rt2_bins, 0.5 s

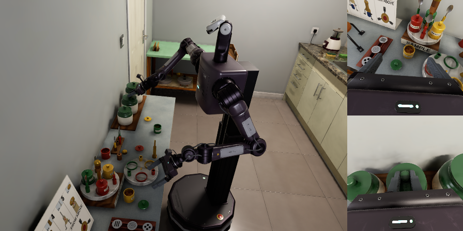R 500 -498 920, 78 -21 -58, -26 -97 0, 23. L 449 336 921, 82 4 -57, 5 -100 0, 110. Base. Camera 588 1168 1832, -21 -81 -55, -98 21 7

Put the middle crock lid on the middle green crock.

0 129 127 129 128 127 128 115 128 128 128 128 128 128 0 128 128 128
